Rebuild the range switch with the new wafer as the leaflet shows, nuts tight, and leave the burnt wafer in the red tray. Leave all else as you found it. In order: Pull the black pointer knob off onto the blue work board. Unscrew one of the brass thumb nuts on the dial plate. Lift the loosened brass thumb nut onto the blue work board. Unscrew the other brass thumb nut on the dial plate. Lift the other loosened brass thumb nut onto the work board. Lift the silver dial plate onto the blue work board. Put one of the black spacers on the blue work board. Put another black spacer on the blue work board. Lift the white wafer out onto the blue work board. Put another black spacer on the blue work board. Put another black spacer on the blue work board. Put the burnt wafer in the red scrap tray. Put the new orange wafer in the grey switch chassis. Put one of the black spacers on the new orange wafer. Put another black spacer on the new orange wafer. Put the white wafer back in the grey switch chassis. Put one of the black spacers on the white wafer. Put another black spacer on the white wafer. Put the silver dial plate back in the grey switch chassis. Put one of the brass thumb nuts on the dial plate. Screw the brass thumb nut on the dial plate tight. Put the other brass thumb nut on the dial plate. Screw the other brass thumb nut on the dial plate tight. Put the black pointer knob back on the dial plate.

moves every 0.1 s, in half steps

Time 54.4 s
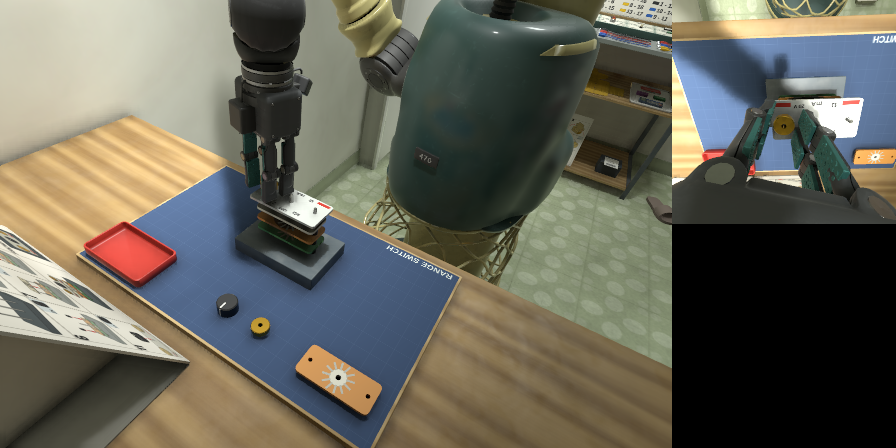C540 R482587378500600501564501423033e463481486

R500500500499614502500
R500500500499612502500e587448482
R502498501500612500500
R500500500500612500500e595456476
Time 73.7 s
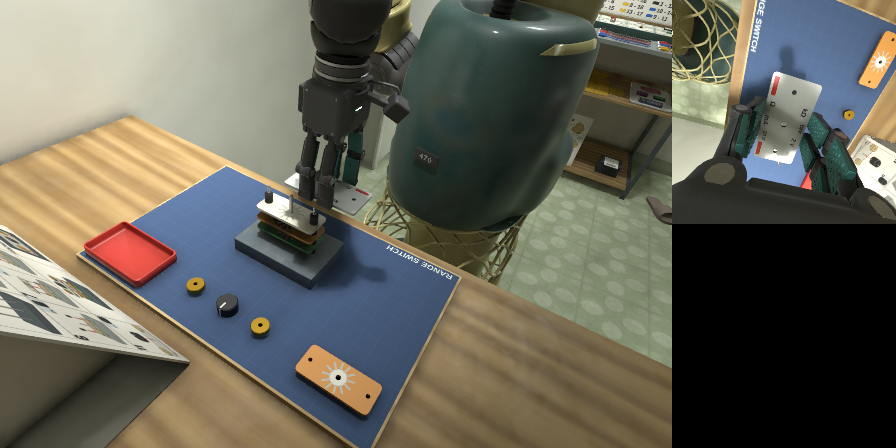C540 R507580369499600501447500415055e496465474

R599514482e551494463
R588540485e543500452
R575566487e536508442
R553586489e525516437
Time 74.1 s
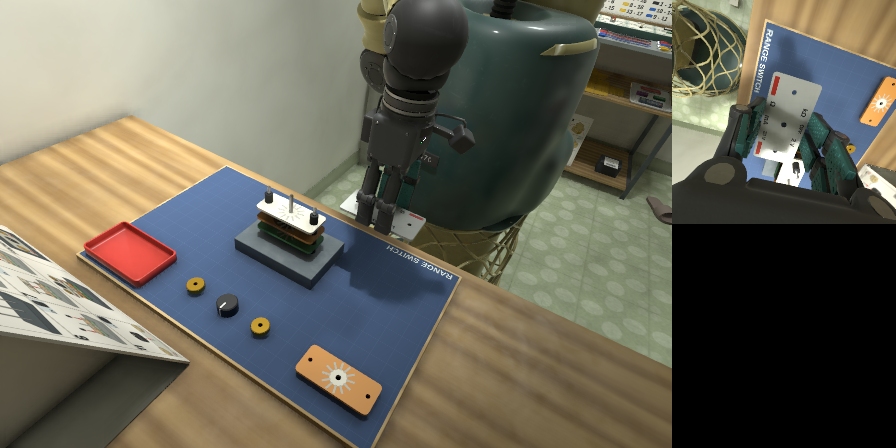C540 R524587366499600501448500415055e507465464

R533596493e517522436
R515600498e511526436
R506596500e508526440
R501566498
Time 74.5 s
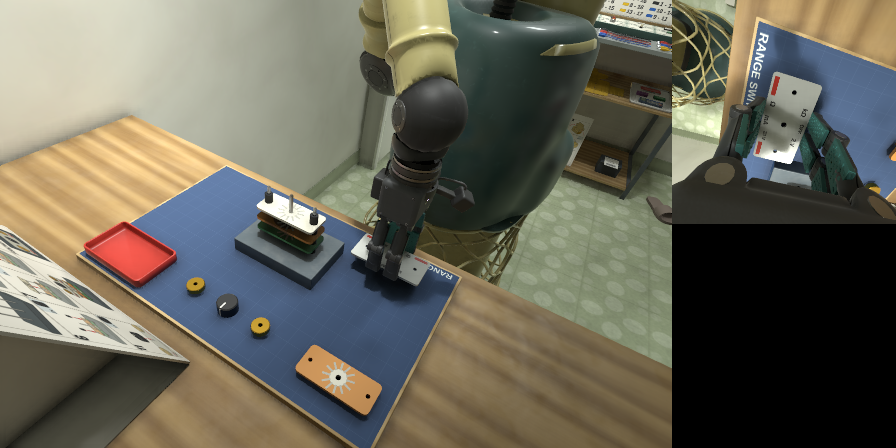C540 R531610364500600501448500415055e510470449

R499538502
R499516502
hold
R500502500
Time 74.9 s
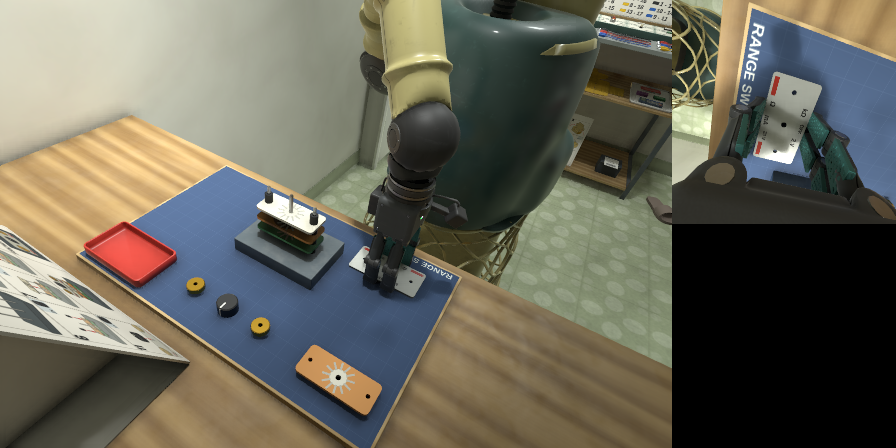C540 R531615364500600500448500415055e511471446

hold
R500502500500500500515
R500502500500500500511
hold
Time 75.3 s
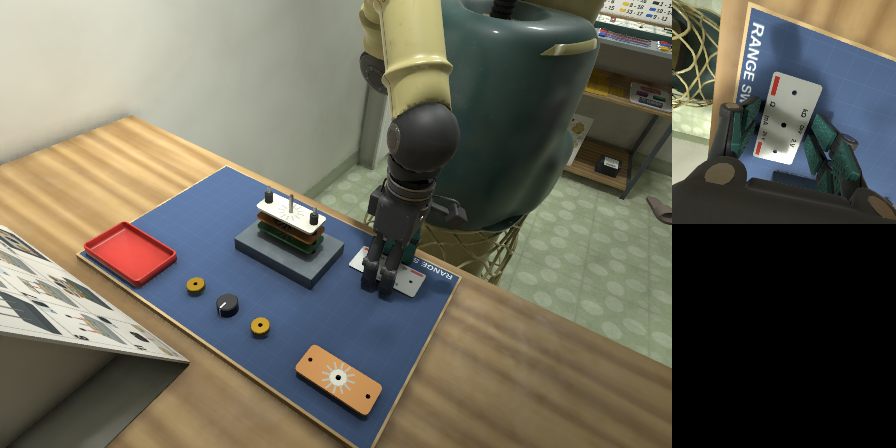C540 R531615364500600500448500415068e511471446

hold
R500494500
R500464500
R498428499e490480547
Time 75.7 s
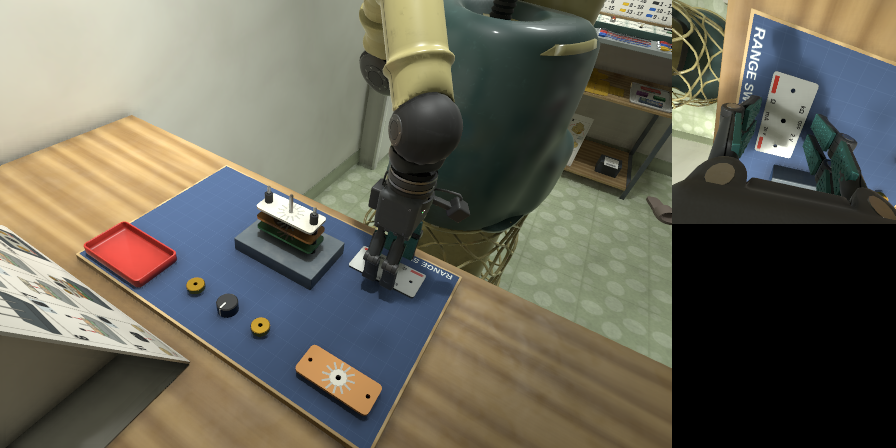C540 R531610364499600500447500415066e511470448

R493408502e484478560
R485402502500500500472e483478564
R472402502e477480562
R455410505e472484558
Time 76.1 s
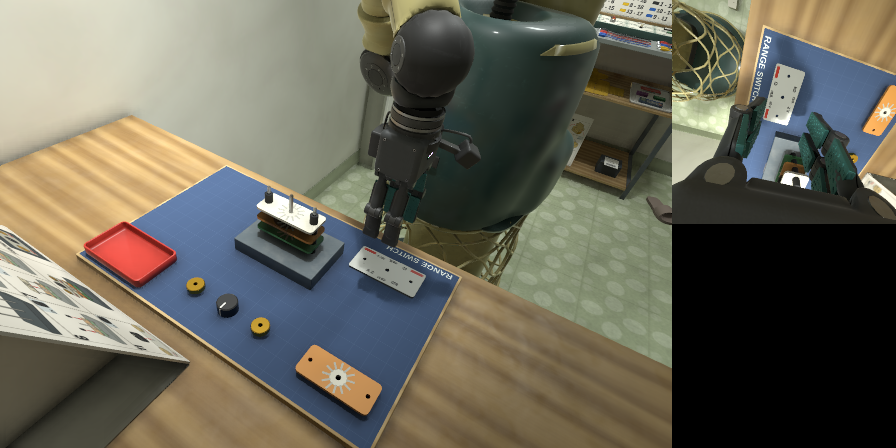C540 R526589365499600500448499415043e507465462

R431432509e462494551
R413456512e454502543
R404480513e449508533
R402496513e449512524
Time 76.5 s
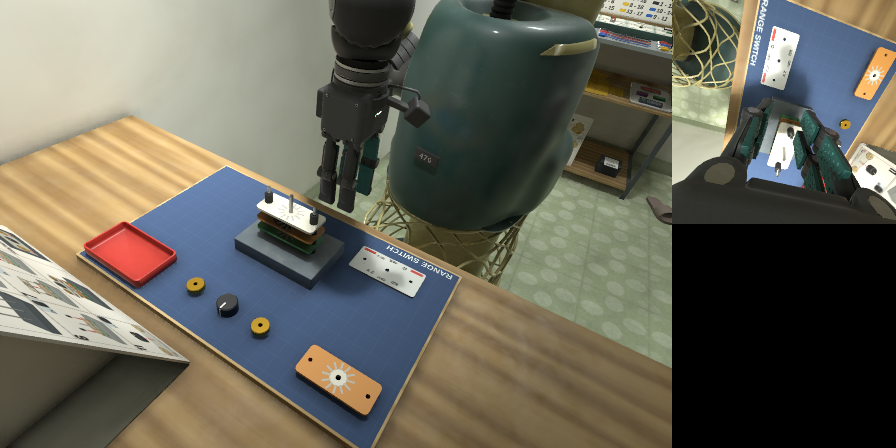C540 R510580367500600500448500415038e497465473

R416508510e458514515
R435516508e469512507
R465514504
hold
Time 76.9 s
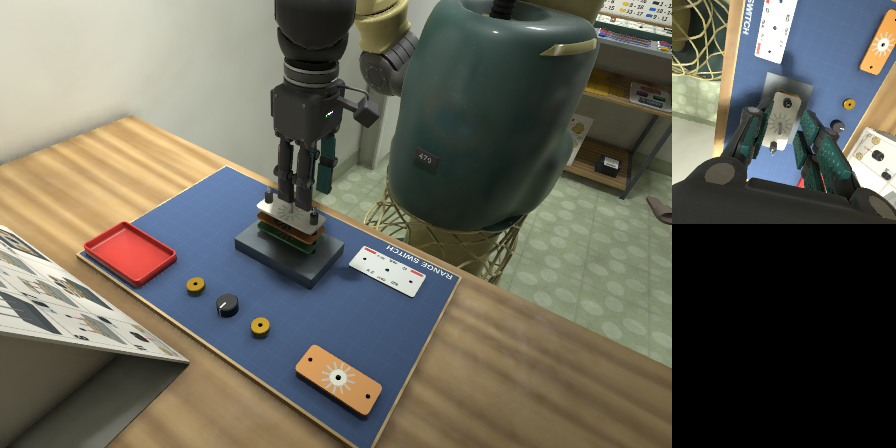C540 R495583369500600500447500415038e489468475

hold
hold
R500526500500500500484
R500552500
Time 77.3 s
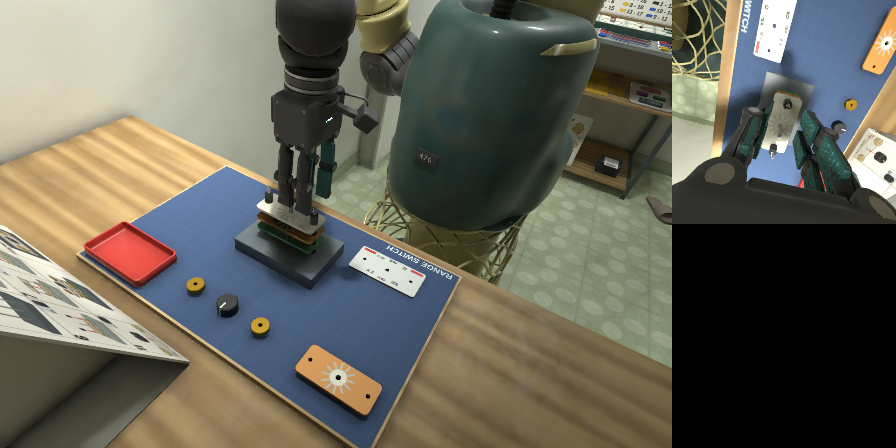C540 R496585369500600500447500415038e490468474

R501550498e495510474
R502530499e496508484
R502514501e498504493
Re501500498
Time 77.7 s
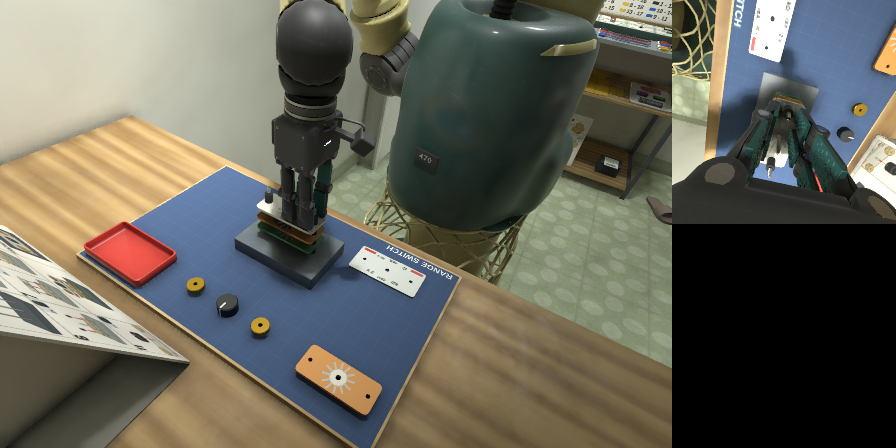C540 R496592369500600500447500415022e489470470

hold
R500500500500500500478
hold
hold
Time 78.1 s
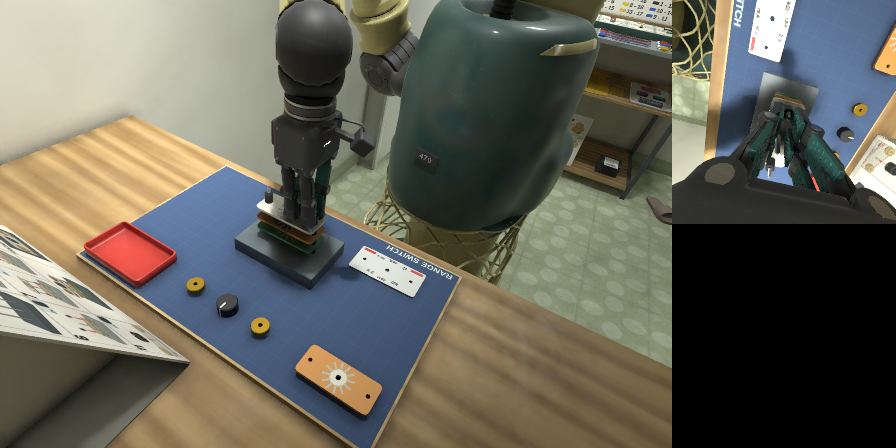C540 R496593369500600500447500415012e489469470

hold
R500494500
R500474500
R501450498e504492522
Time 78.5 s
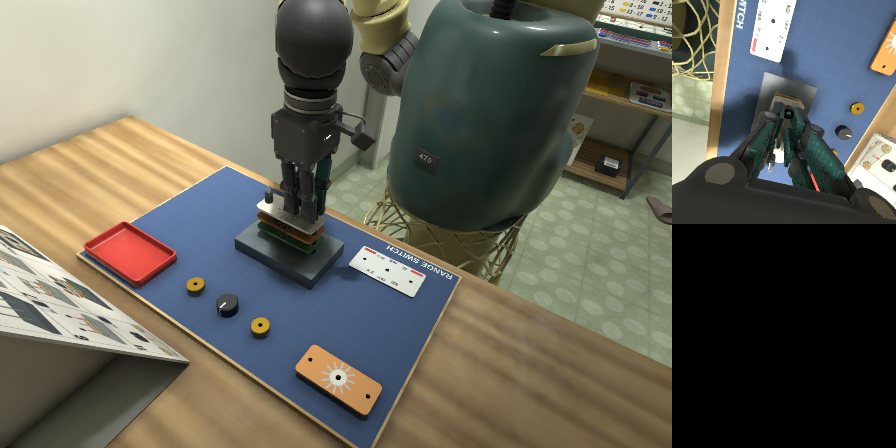C540 R496589369500600500448500415012e489469471

R501442490e506494516
R500450473e507498498
R498472437e504510457
R496496407e503524421
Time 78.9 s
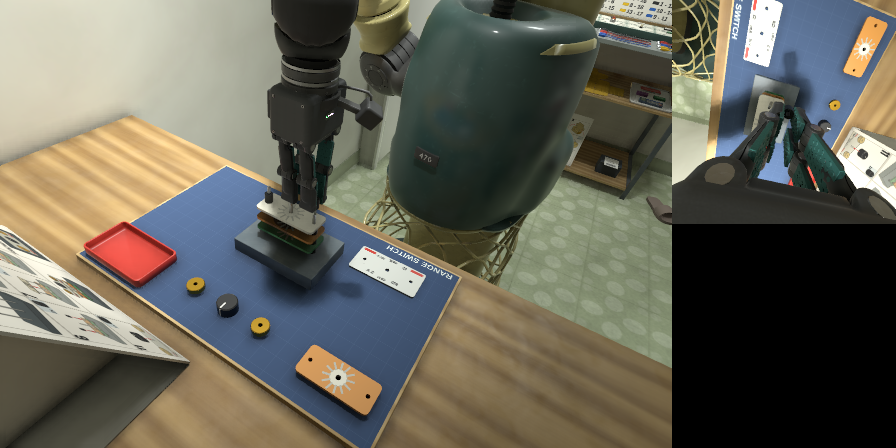C540 R495580360500600500447500415012e490469470

R498534403e501536406
R499562418e498542410
R499586441e497542420
R499600462e493540431
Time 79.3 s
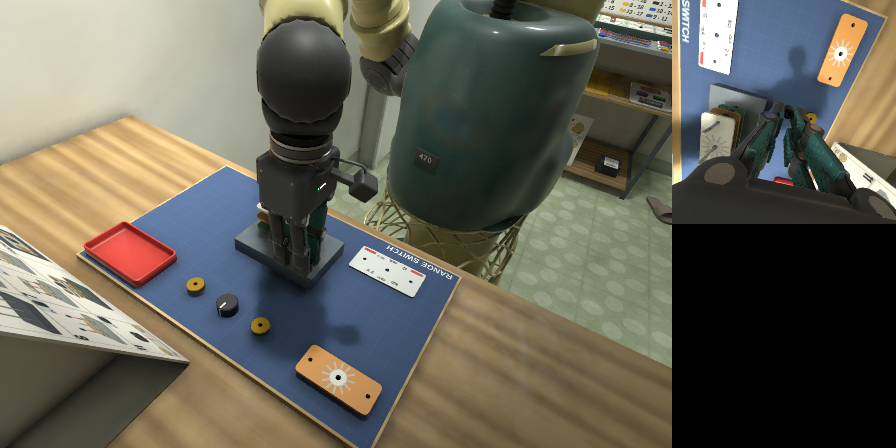C540 R495594344500600501447501415012e490477450

R499606481e492538443
R500600492e493534452
R501572498e495524467
R500542500e497514480
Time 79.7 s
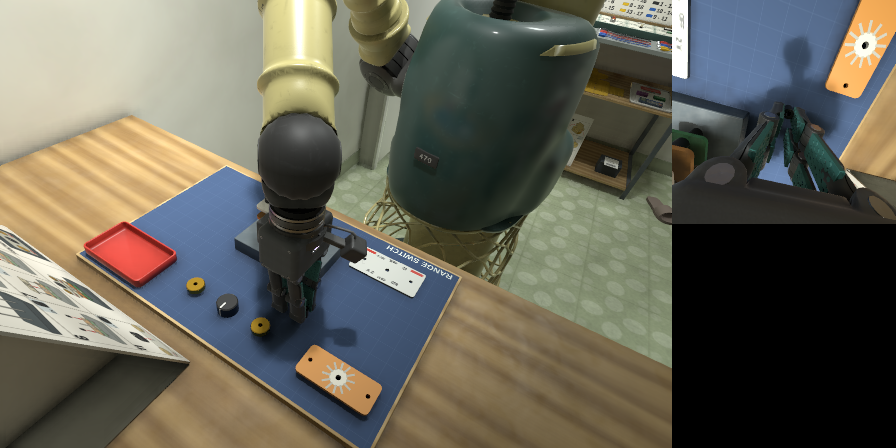C540 R494613342500600501448500415012e488485440

R501518502e498506491
Re501502498
hold
hold
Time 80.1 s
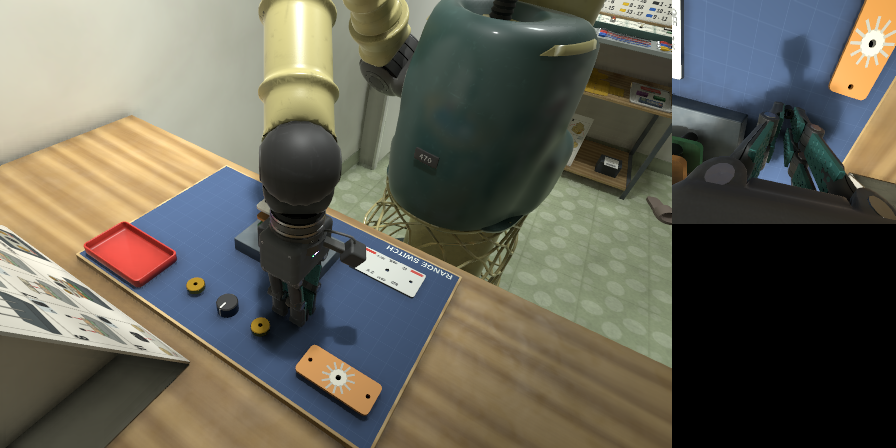C540 R494614342500600500448500415012e488485439

R500502500500500500514
R500502500500500500510
hold
hold
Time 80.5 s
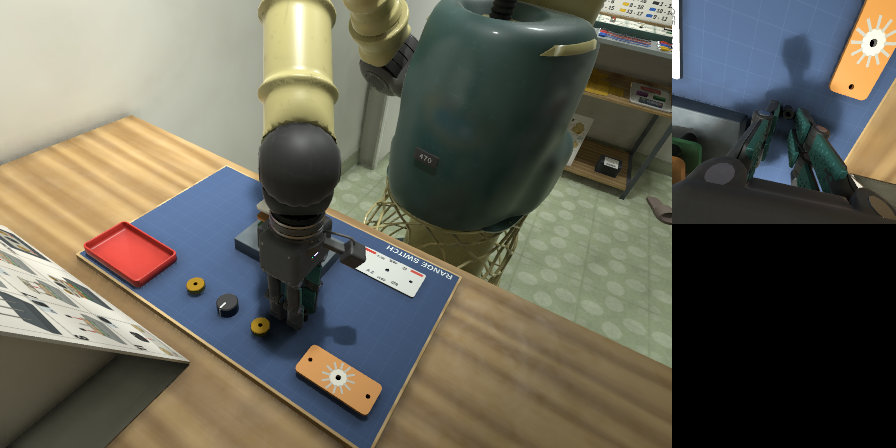C540 R494614342500600500448500415022e488485439

R500492500
R500466500
R499436502e503478530
R498416506e503472540
